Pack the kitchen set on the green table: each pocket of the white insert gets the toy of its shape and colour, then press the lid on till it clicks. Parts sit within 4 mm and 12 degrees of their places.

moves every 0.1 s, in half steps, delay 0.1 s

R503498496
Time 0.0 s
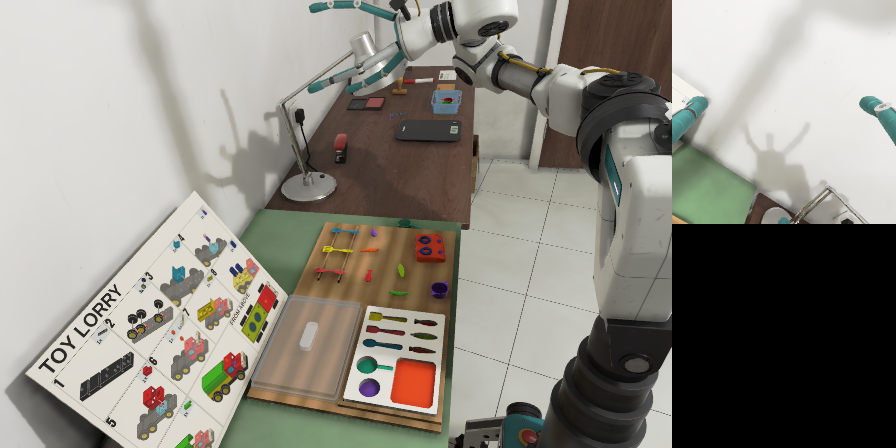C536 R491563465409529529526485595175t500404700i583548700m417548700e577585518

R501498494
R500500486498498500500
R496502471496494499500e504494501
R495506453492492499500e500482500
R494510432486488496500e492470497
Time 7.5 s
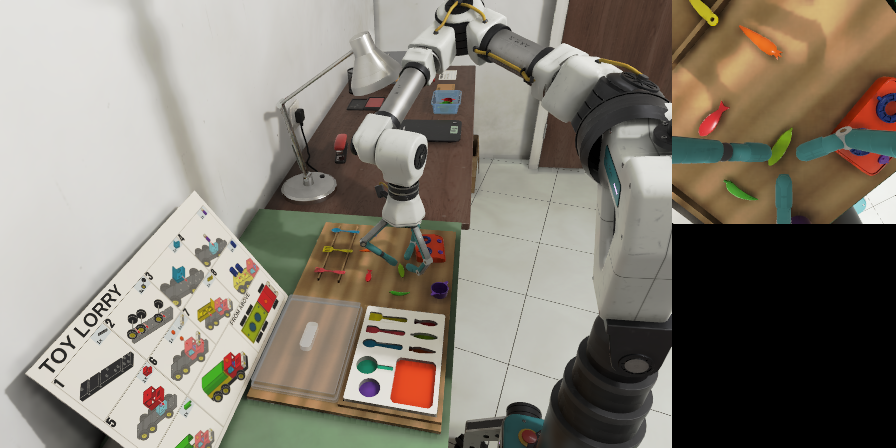C536 R522673439500600500600500500025t500481667i517510667m484509667e563563509

R500528498
R500516498
hold
hold
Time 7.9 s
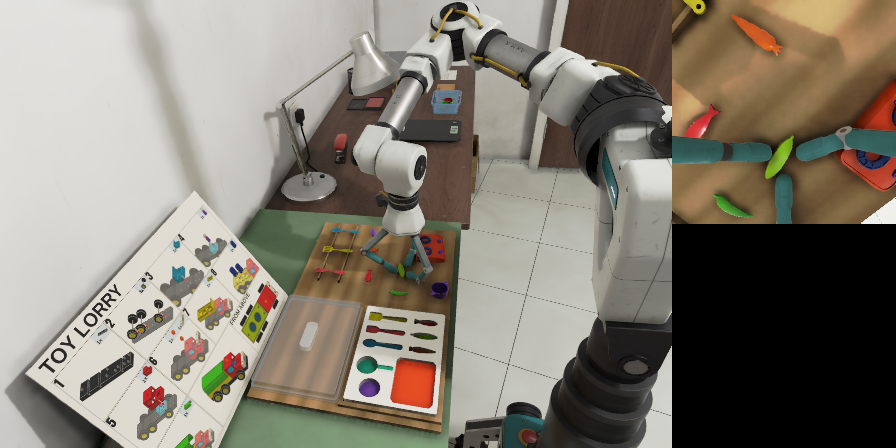C536 R522678439500600500600500501025t500481667i517510667m484509667e561566508

hold
Rt500504501i496498500m504498500
hold
Rt500504501i496498500m504498500
Rt500504501i496497500m504498500
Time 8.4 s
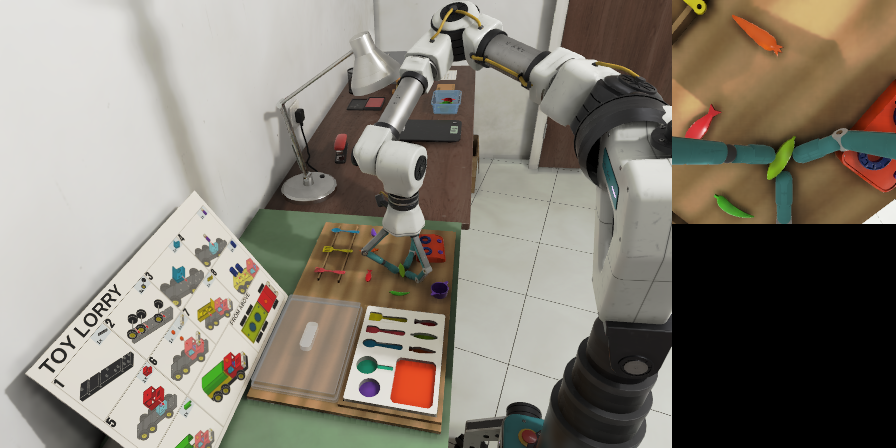C536 R522678439499600500600501501017t500485667i513508667m487508667e561566508

Rt500504501i496497500m504497500
Rt500500501i500499500m500499500
Rt500502498i498498498m502498498
hold
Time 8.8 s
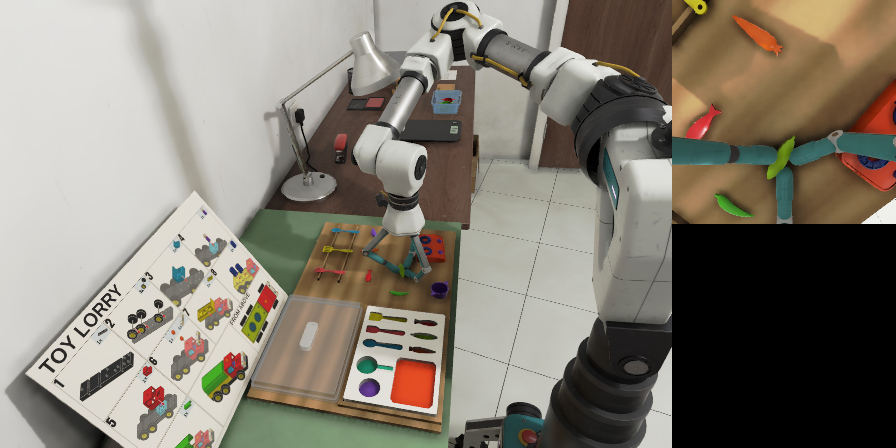C536 R522678439499600500600501501012t500486667i510507667m490506667e561566508

Rt500504499i497498499m502498499
Rt500503499m502498499
hold
hold
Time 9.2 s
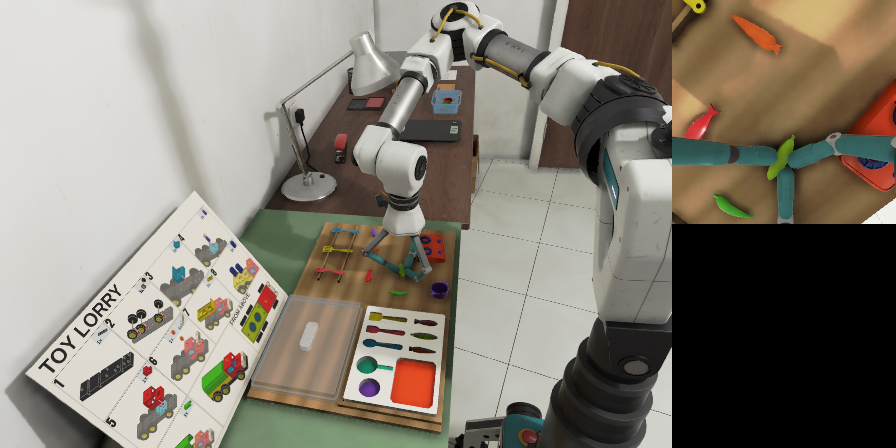C536 R522678439499600500600501501009t500487666i508506666m492506666e561566508

R502488498
R503474496
R503454490499492508500
R507442479499482518500
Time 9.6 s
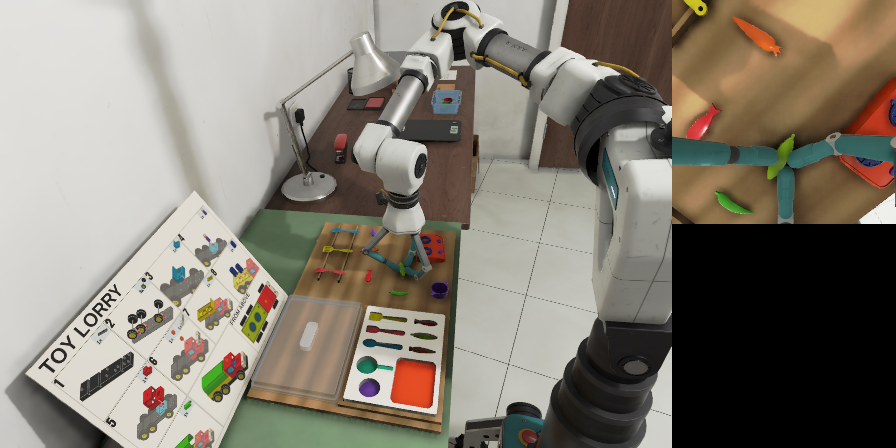C536 R522676439499600500600501501009t500487666i508506666m492506666e562565508

R510438459500468530500
R513444439502456539500
R515454423506444543500e490464484
R515464413510436542500e462460466
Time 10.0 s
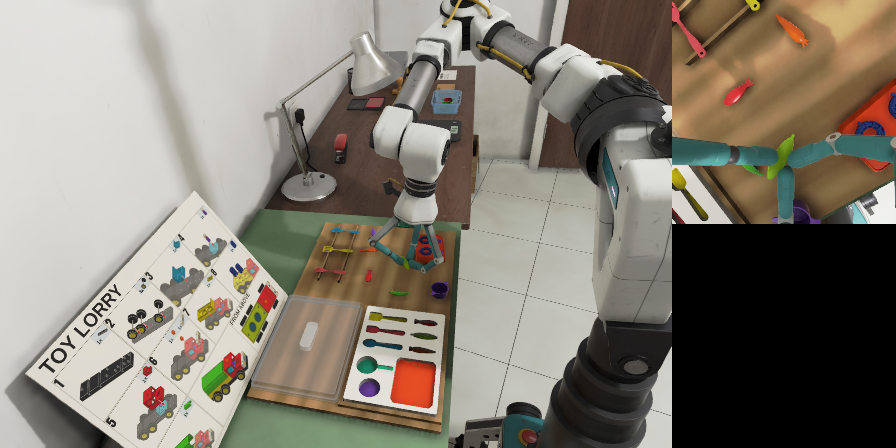C536 R522667433483599498597517519009t500487666i508506666m492506666e565561509

R514474405513428534500e436458442
R512482401519426525500i499498499
R509488398523424509500
R507492398525424496500
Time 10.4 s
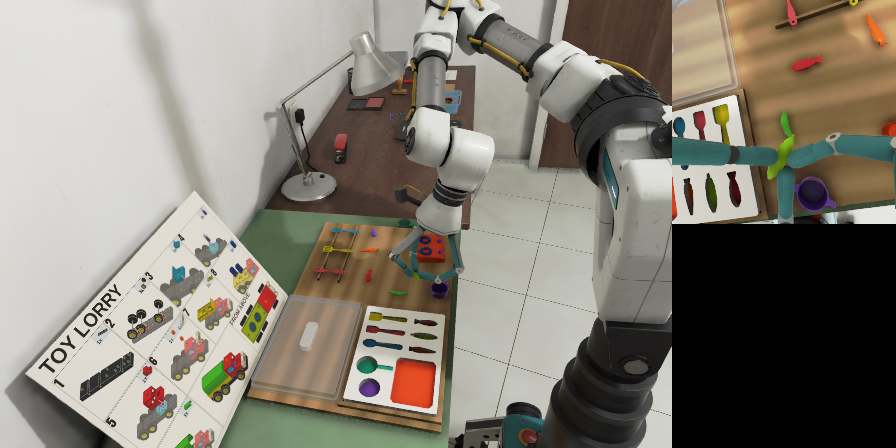C536 R523663418466594496578530555009t500487666i508506666m492506666e555554500

R502498401523426481500
R502504405520430471500
R498508413515440464500e436506422
R499514421512448461500
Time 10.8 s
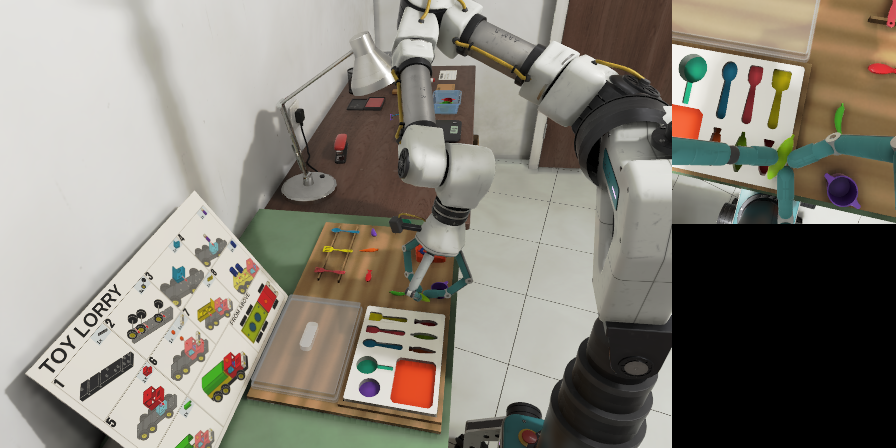C536 R524663403478597497551514585009t500487666i508506666m492506666e540549484

R498518433509458465500
R500522447506468471500
R499524464503478480500
R501524478
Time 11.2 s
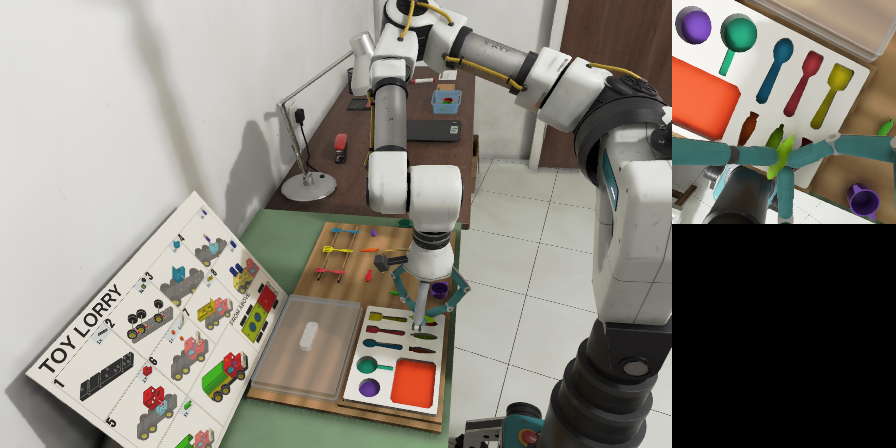C536 R525666393497600500532501595009t500487666i508506666m492506666e530553473

R501516490499494496500
hold
hold
hold
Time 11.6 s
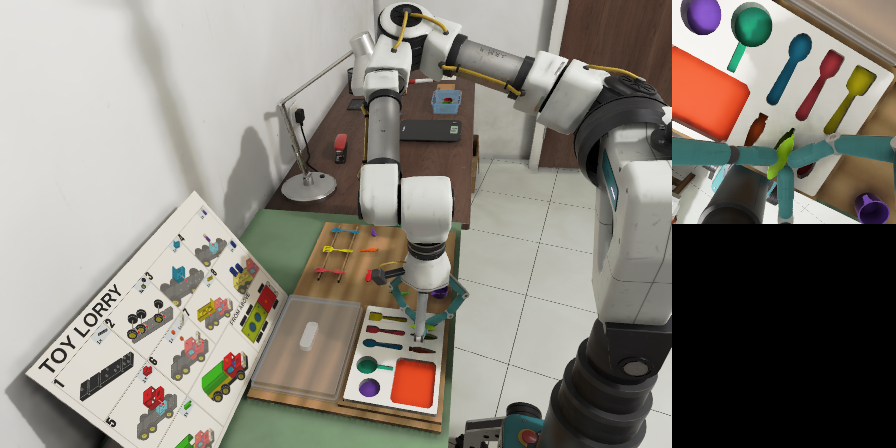C536 R525669391500600499528501596009t500487666i508506666m492506666e528557471

hold
R500500498502500500500
R502506498
R504516499502502500500
R504526499
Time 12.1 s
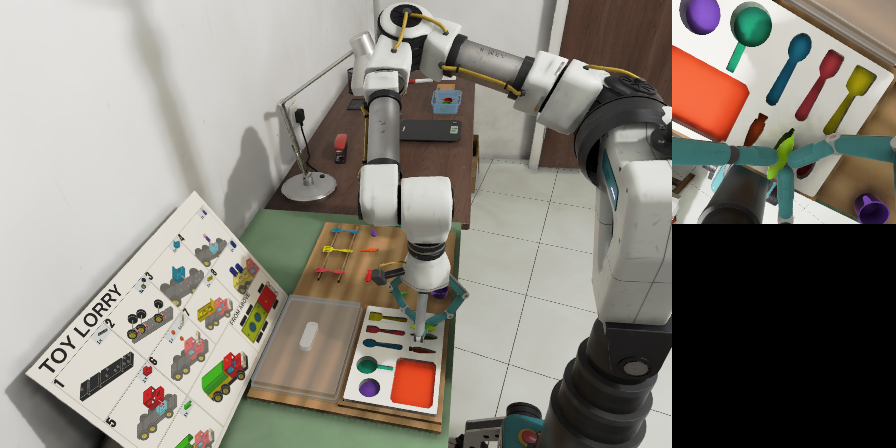C536 R525669391500600500528500596009t500487666i508506666m492506666e528557470

R502528498502502500500
R502522498
R502512498t500502500i498498498
hold
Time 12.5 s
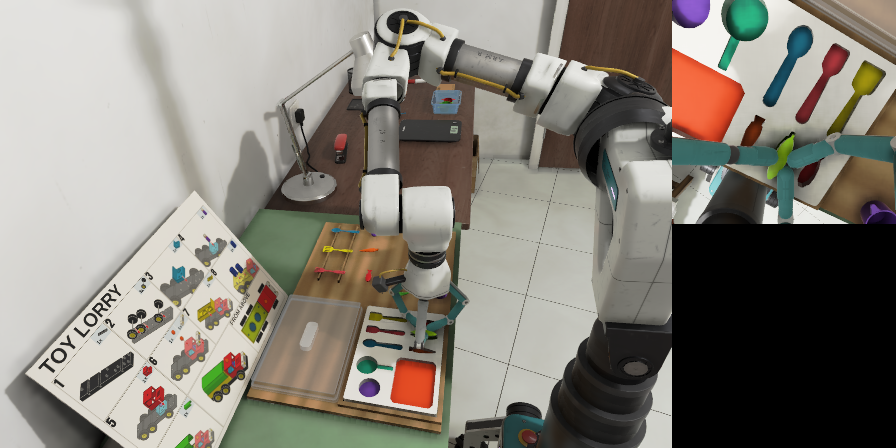C536 R526674391500600500529499596009t500487666i508506666m492506666e526559469

hold
R500500498
hold
hold
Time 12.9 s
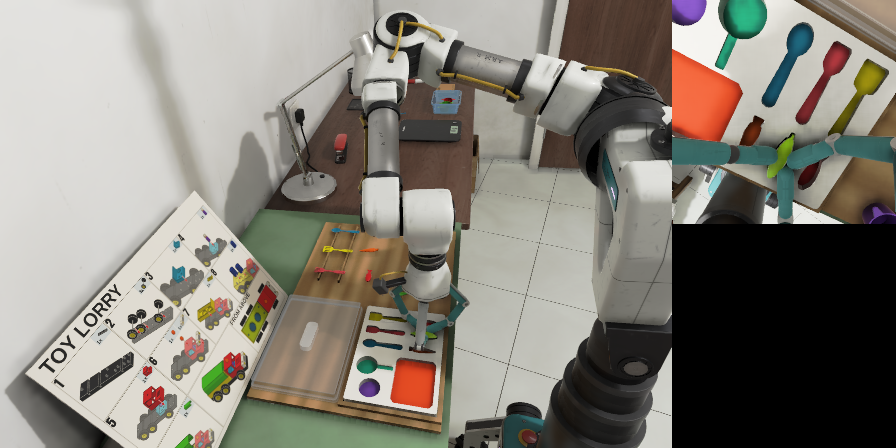C536 R526674391500600501529499596009t500487667i507506666m492506666e526560469

hold
hold
R500500498
hold
hold
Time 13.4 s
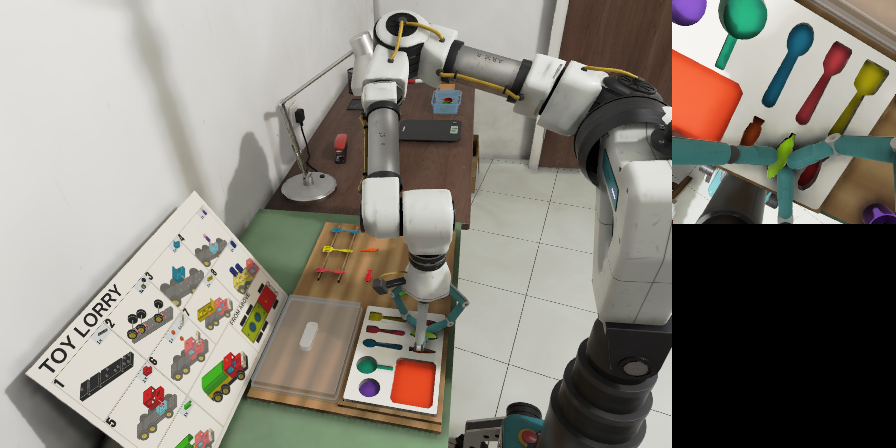C536 R526674391500600501529499596009t500487667i507506666m492506666e526560469

Rt500501500i500499500m501499500
Rt500500501i500499500m501500500
Rt500499500i501500500m499500500
Rt500498500i502501500m498501500
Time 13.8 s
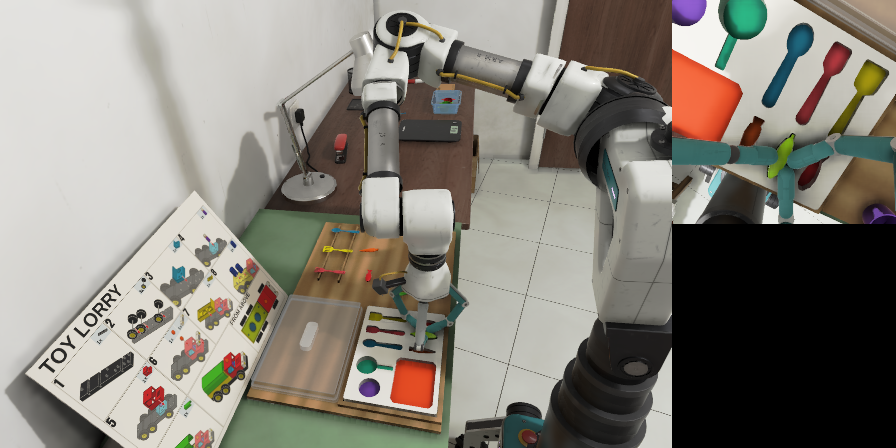C536 R526674391500600501529499596009t500487667i507506666m493507666e526560469

Rt500497500i502501500m497501500
Rt500496501i503502500m497501500
Rt500495501i503502500m497501500
Rt500495501
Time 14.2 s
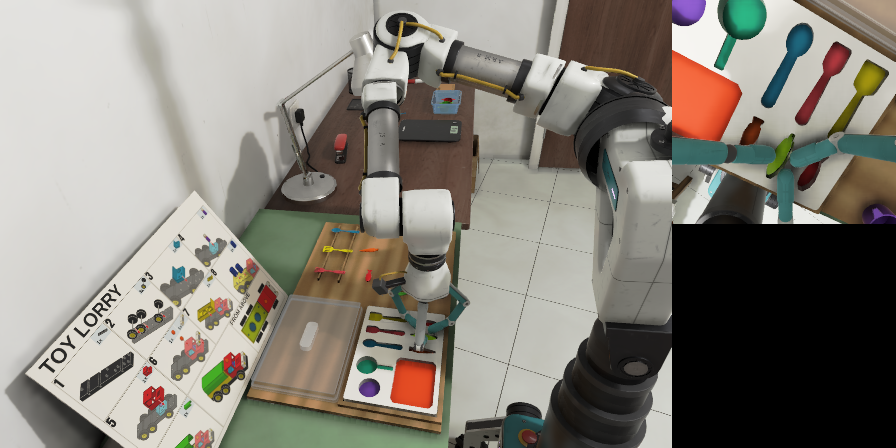C536 R525674391500600501529499596015t500484667i510508666m489508666e526560469

hold
hold
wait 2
R502482498t500496501i504501501m497501501
R500464500500502502500m496501501
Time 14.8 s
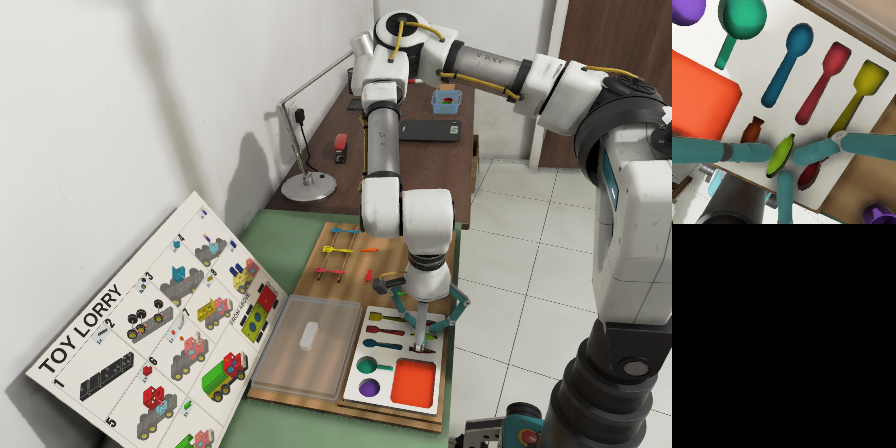C536 R526674391500600500529499596020t500481667i512509666m488508666e526560469

R499446510498514516500t500499500i504501501
R497436522494528529500t500503500e544434531
R492436539488542543500e562424549
R488442555483554550500
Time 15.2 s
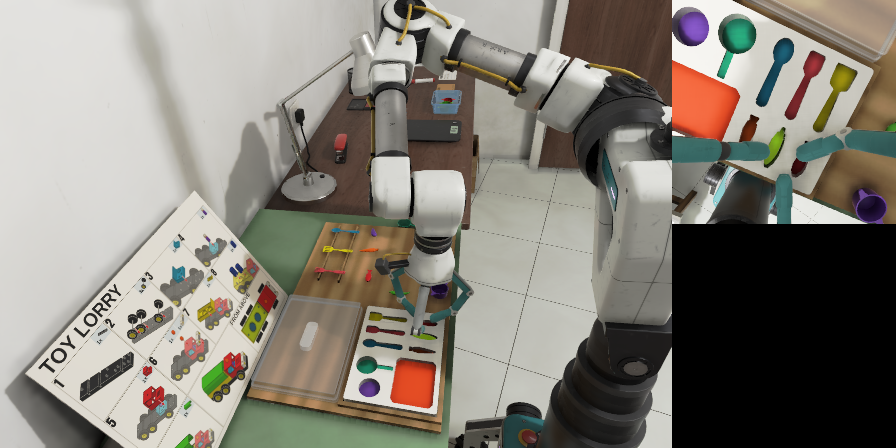C536 R524666394491600499537504593026t500480668i516510667m484509667e529554472

R480454568477562549500
R475464575473568545500
R468474580469574532500e581512599
R464480584467578519500e588528606
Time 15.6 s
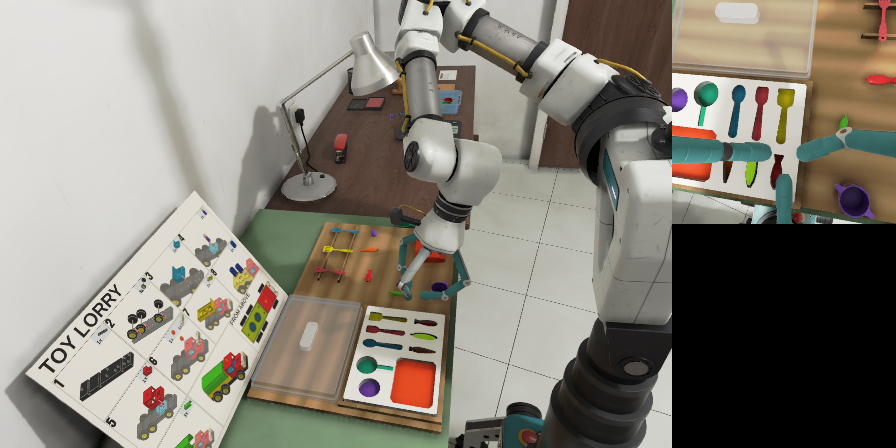C536 R519659404464593494562528573025t500481668i516510667m484509667e541546483

R457488585467580501500e592536604
R455494585469578488500e590540594
R454500582476576470500e569538569
R452506580482572459500e546536547
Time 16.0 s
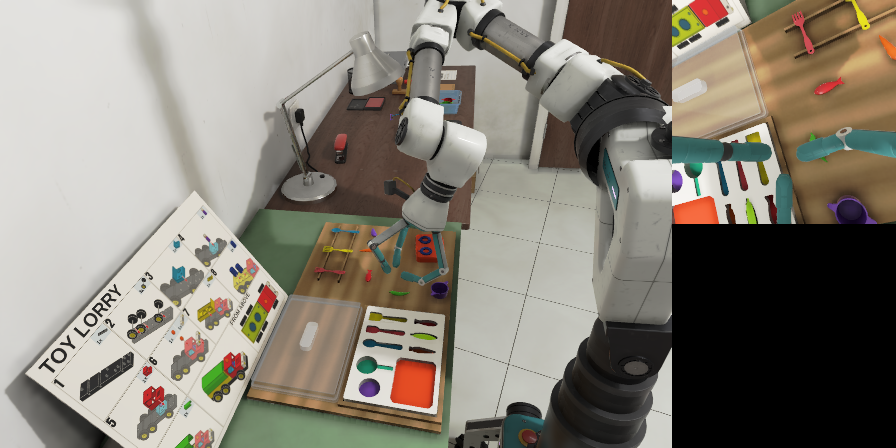C536 R512657418461592495586539534025t500481668i516510667m484509667e554551499

R453514574487566452500e519532525
R454520566493558450500e495530509
R462526553496548455500
R470532540499538462500
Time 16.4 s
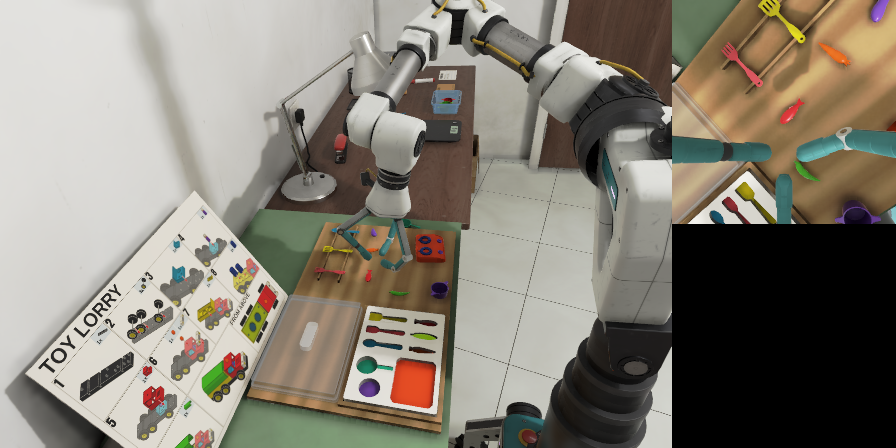C536 R506660431485599498599515498025t500481668i516510667m484509667e559556504

R482534526502526474500
R490530513502516484500
R497520504
hold
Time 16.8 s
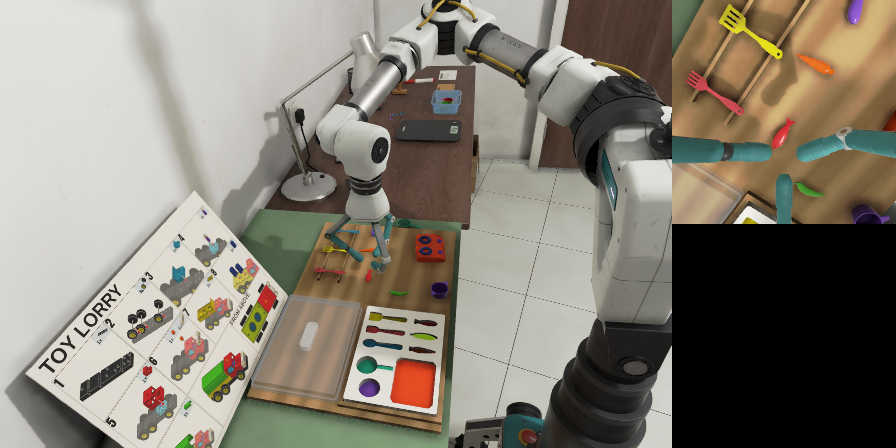C536 R504666436499600500599500483025t500481668i516510667m484509667e554560502

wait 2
R500498498
hold
R500504498
R500514498
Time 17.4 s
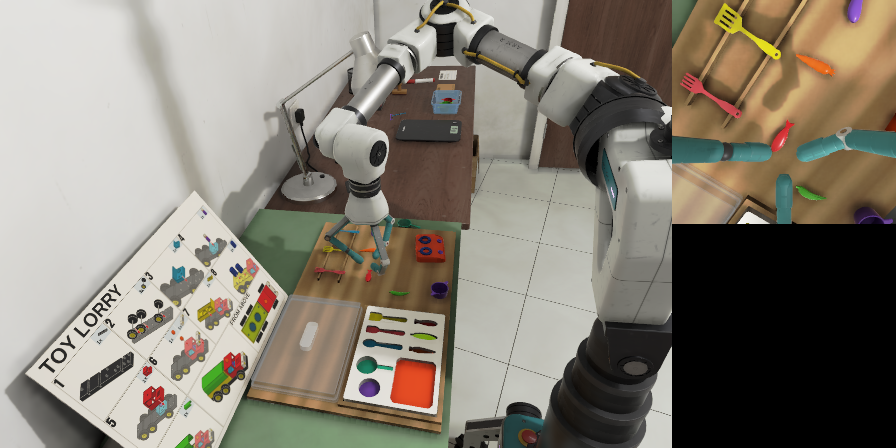C536 R504667436500600500598500483025t500481668i516510667m484509667e553561502

R501526496
R501538496
R501544496
R502542498
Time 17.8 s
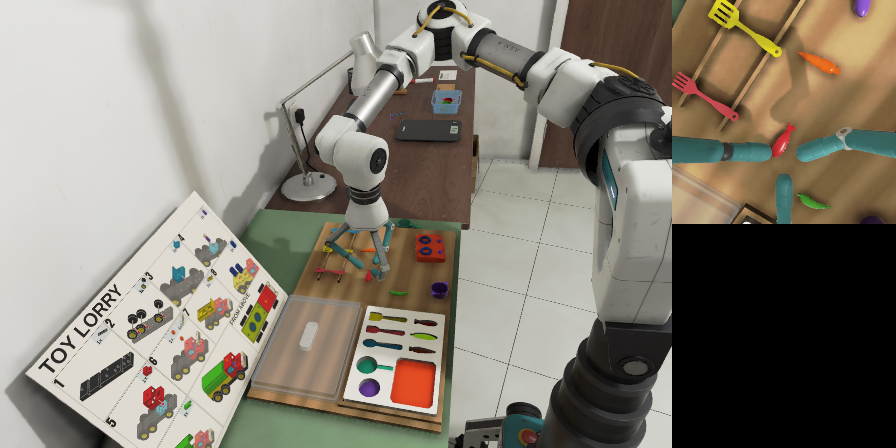C536 R504671436500600500599500483025t500481668i516510667m484509667e552562501

R502536498
R502526498
R500516498
R500508498
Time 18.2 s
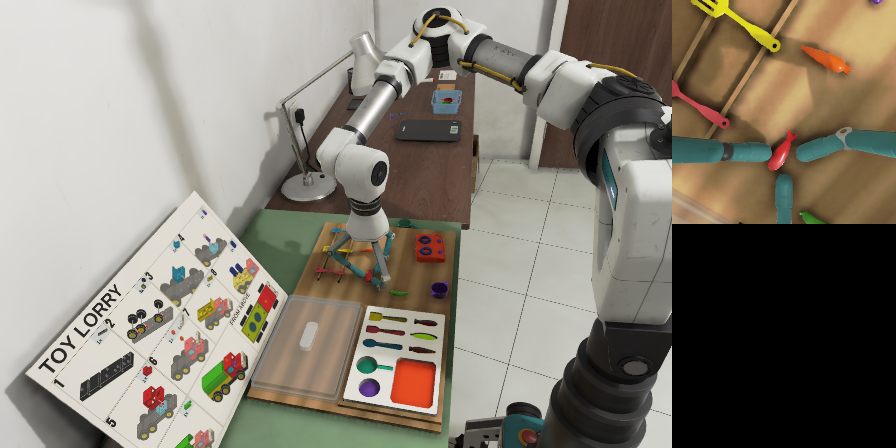C536 R504677436500600500599500483025t500481668i516510667m484509667e550566501

hold
hold
Rt500503500i498498500m502499500
Rt500505500i496497500m504498500
Rt500505500
